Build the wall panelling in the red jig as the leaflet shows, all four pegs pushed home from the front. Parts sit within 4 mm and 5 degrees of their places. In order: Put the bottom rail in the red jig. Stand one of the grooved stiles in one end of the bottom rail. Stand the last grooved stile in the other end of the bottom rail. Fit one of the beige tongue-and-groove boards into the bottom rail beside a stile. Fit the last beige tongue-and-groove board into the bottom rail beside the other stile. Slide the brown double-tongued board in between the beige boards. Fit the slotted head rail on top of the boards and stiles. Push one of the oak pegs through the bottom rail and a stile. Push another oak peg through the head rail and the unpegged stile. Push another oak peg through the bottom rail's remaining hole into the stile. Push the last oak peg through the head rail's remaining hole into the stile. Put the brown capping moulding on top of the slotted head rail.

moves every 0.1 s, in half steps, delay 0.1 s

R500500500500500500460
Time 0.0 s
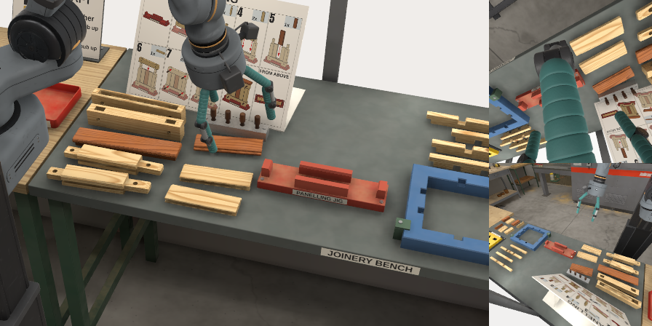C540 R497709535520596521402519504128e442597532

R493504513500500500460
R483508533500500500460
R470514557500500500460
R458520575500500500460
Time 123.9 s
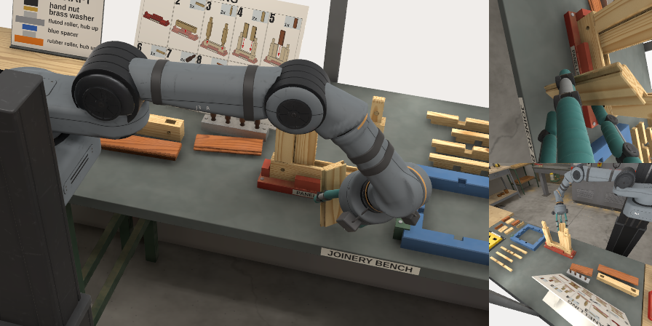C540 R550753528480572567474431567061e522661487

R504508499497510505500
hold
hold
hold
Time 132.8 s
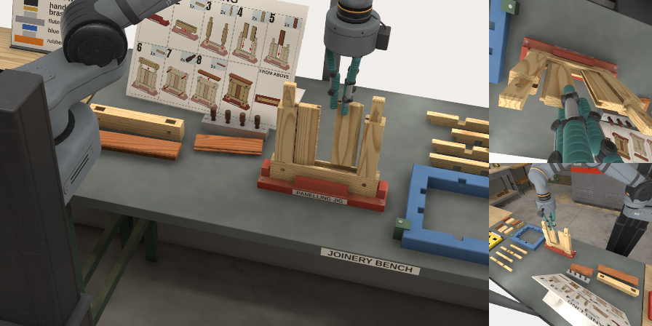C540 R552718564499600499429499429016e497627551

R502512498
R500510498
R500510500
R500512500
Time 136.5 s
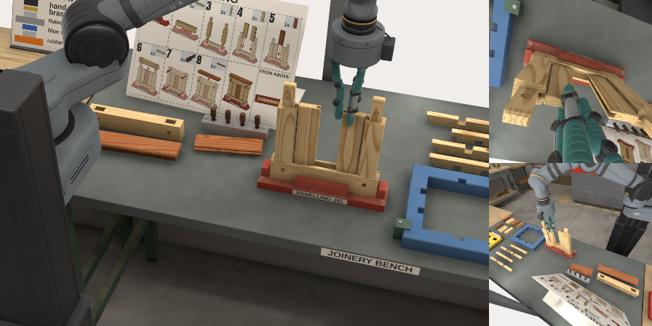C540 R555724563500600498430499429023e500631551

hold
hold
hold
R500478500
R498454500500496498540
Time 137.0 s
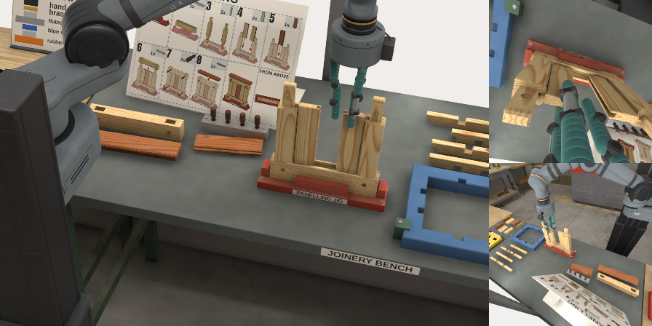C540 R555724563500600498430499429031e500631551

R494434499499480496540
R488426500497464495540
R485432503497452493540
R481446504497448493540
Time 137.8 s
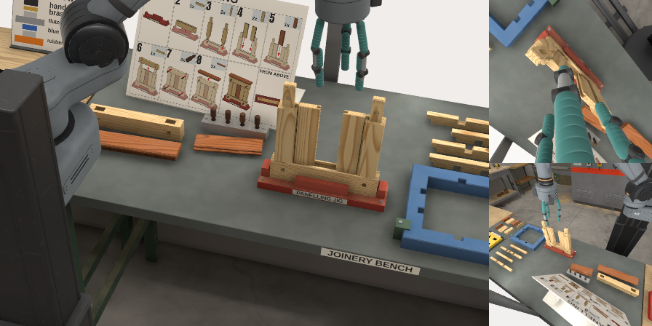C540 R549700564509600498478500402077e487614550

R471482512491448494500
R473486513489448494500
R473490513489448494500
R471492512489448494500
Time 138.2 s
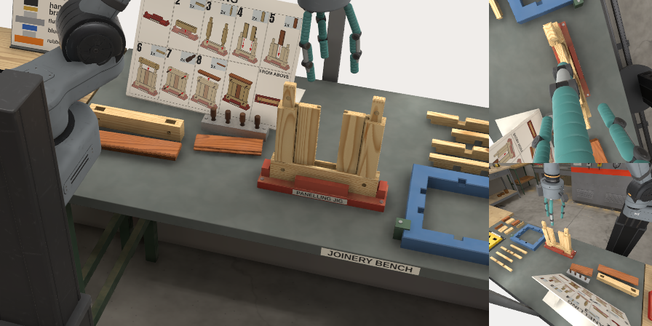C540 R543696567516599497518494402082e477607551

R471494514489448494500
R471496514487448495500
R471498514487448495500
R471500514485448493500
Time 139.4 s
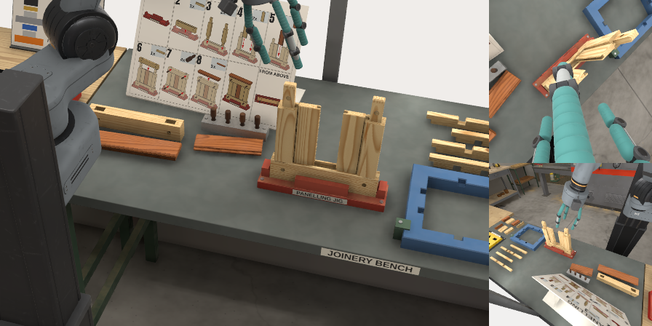C540 R523697577536593496592464487082e453597554

R470512516479452494500
R470514516477452493500
R468516516476452495500
R468516518476452495500
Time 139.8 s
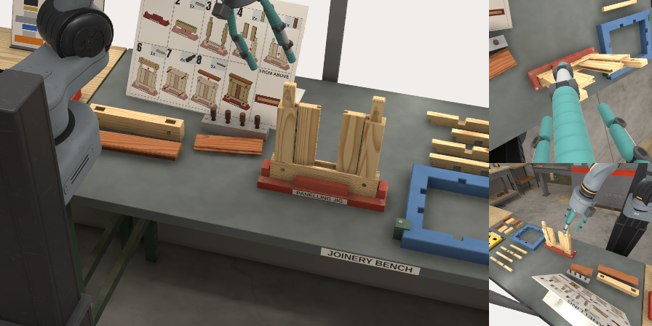C540 R517699580542591495588461528082e447597556

R470516516475454495500
R470518516475454495500
R468520516475454495500
R468522516473454494500
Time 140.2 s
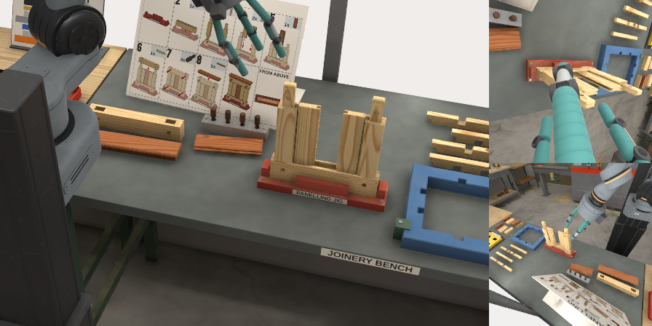C540 R509704584548587495566468568082e442597561

R470522516471454494500
R470522516471454494500
R470524516471456494500
R470526516471456494500
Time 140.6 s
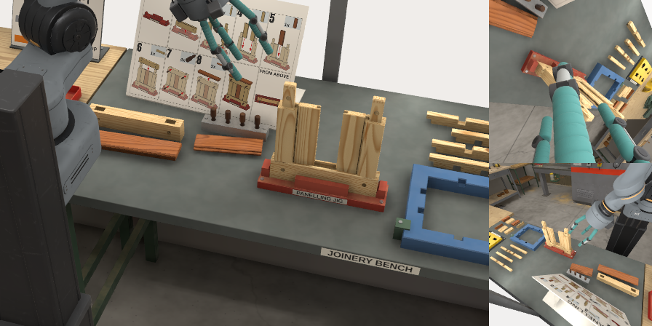C540 R502709588554584494536483592082e439599567

R470528518468456496500
R472528519468456496500
R472530517468458496500
R472530515467458493500
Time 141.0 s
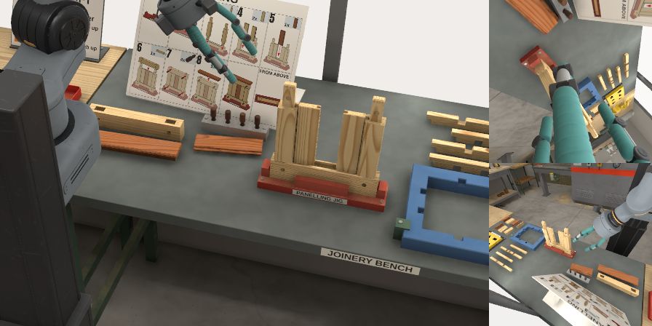C540 R496715592560580494503506600082e437603576

R472532515467458493500
R472534517466460495500
R472538515464460497500
R474540515464460495500
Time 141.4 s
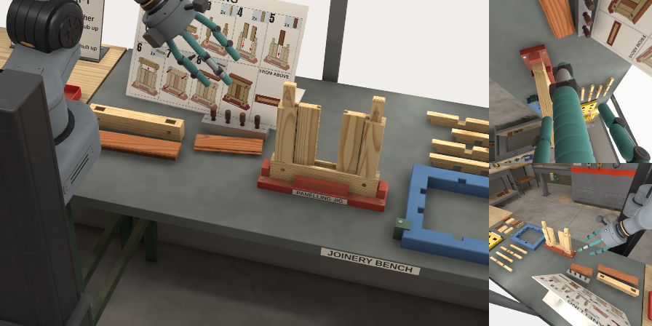C540 R490721595565576494476528593082e436608585

R476542516464460495500
R474544515464462495500
R475546513462462496500
R479550514460462496500
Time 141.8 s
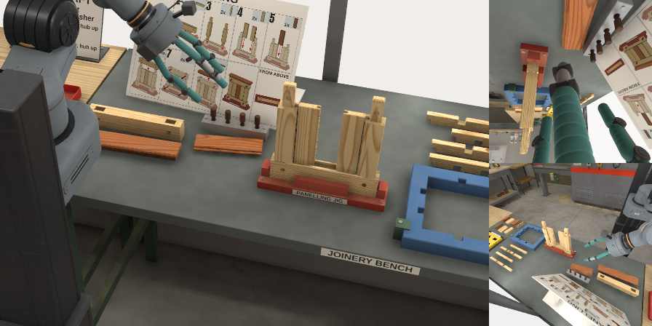C540 R485730598570571493452553570082e432619598

R481556512462464496500
R482564511462464496500
R486570509462466496500
R490572508464468495500
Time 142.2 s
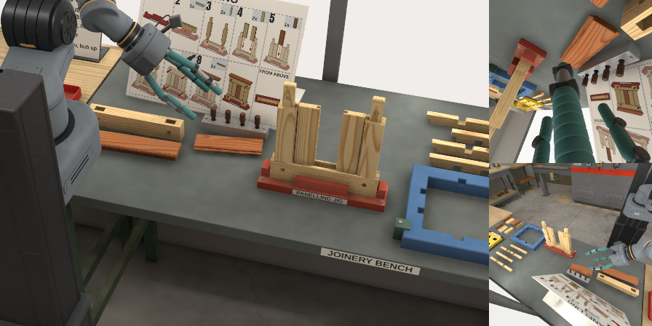C540 R480745601575566493439573531082e426640612

R495560505472476496500
R498544502482484498500
R500522500492492500500
hold
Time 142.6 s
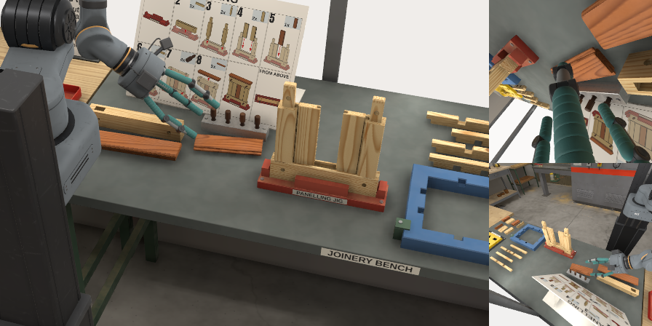C540 R479757602578562493438578506082e424652616

R500500500
hold
R502502500
R513518498500500502500
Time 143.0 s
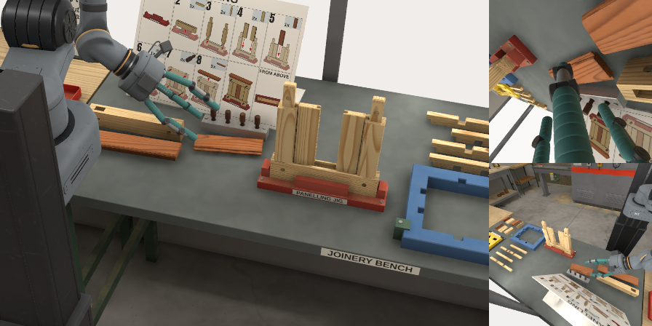C540 R479757602578563493438578506082e424652616

R525534499
R527540497
R523538499
R515534499
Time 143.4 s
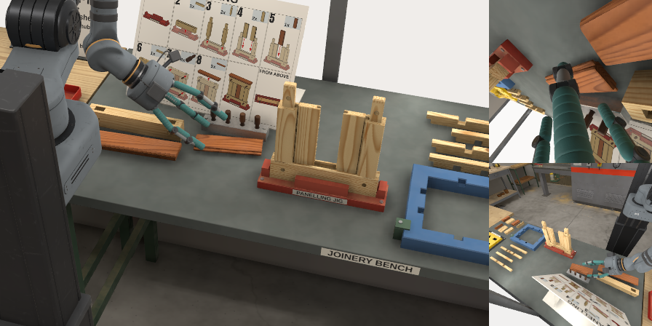C540 R485765601577563493437578506082e430660617

R508528500
R502518500
R500506500
hold
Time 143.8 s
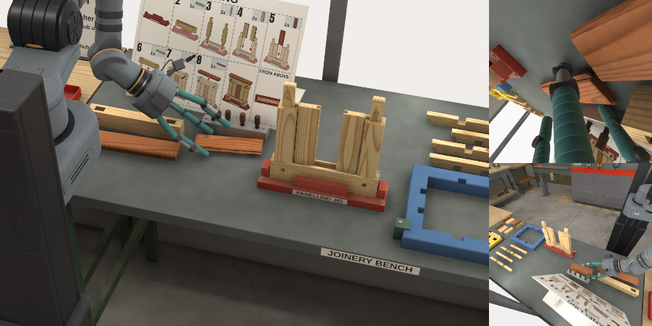C540 R486768601577563493437578506082e431664617

R500504500500500502475
hold
hold
hold
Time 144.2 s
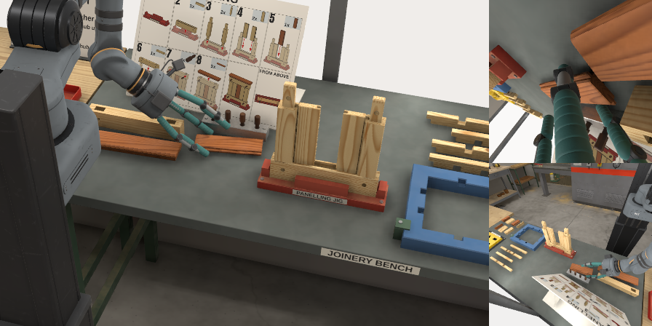C540 R485769601577564493437577506072e431663616

hold
hold
hold
hold
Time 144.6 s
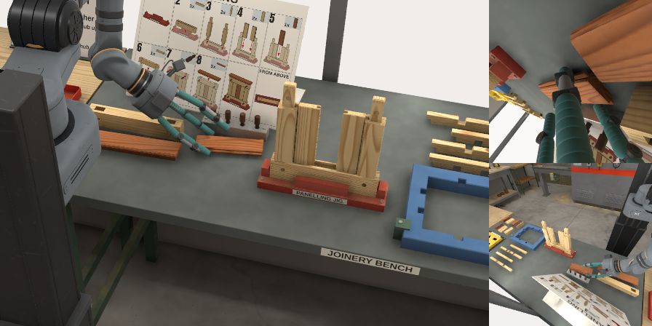C540 R486769601577564493437577506068e431664616

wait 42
R500496500
R500476500
R502454500
R502444500
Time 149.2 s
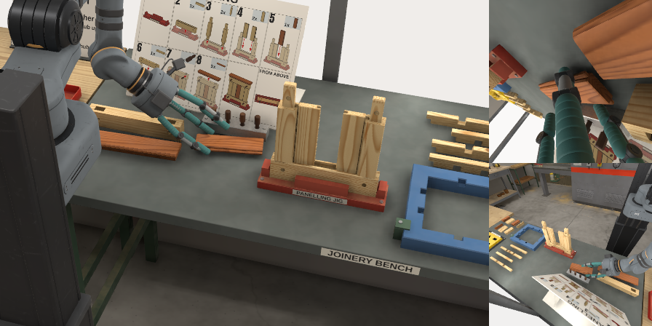C540 R486767601577564493437577506068e431661616

R500446500
R500468500
R500490500
hold
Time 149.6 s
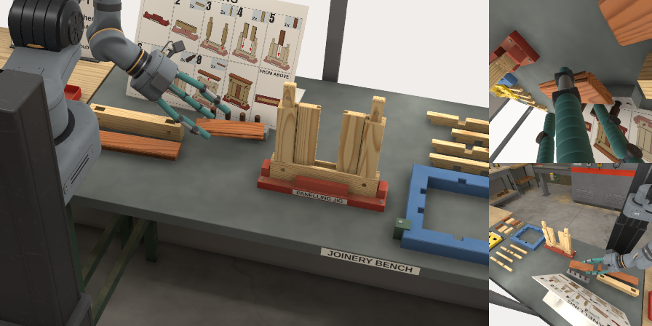C540 R486756601577564493436577506068e431651615

R500500500
hold
hold
hold
hold
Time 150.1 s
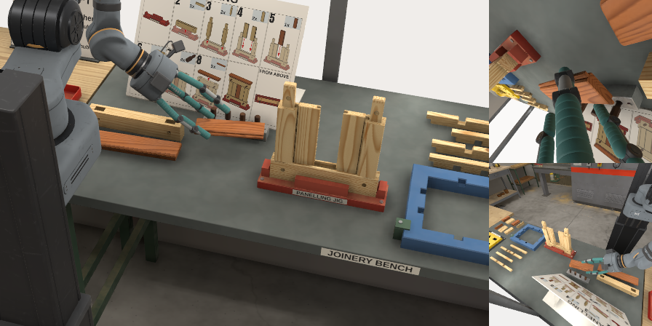C540 R486756601577564493437577506068e431651615

hold
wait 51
R500492500508508500500
R500482500518518500500
R500476498527530499500
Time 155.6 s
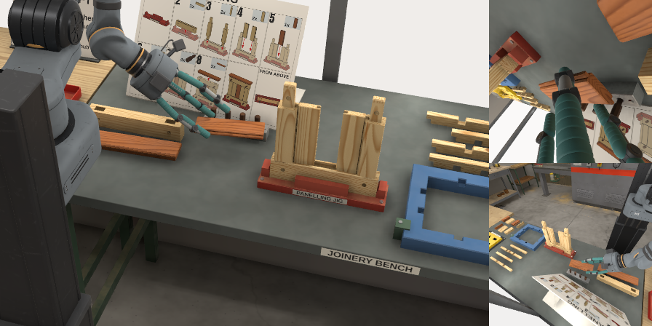C540 R486755601577564492437577512068e431650615

R503476495531536496500
R503478496533540497500
R503480496533540497500
R505480497536540495500
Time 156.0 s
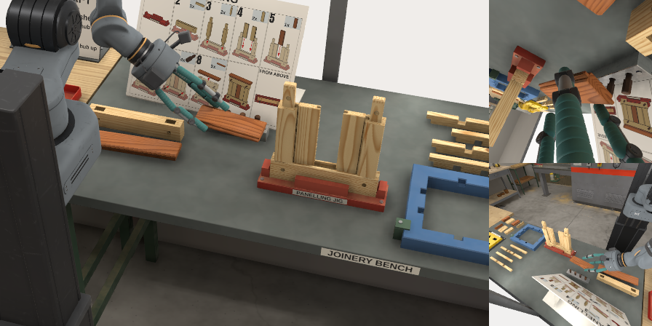C540 R486750600575565487447571546068e432644613

R505482495536540495500
R503484495534540495500
R503486496534540495500
R503486495534540493500e499486484
